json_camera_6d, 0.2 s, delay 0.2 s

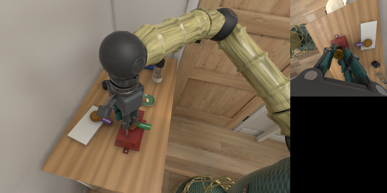R -59 67 449, -8 62 78, -63 -64 45, 26. Camera 628, 7 -62 -78
{"arm": {"position": [-0.059, 0.067, 0.449], "rotation": [-0.773, 0.457, -0.440, -0.629, -0.637, 0.445], "gripper": 0.026}}

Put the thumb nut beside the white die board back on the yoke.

{"arm": {"position": [-0.059, 0.069, 0.452], "rotation": [-0.775, 0.455, -0.439, -0.627, -0.638, 0.447], "gripper": 0.000}}
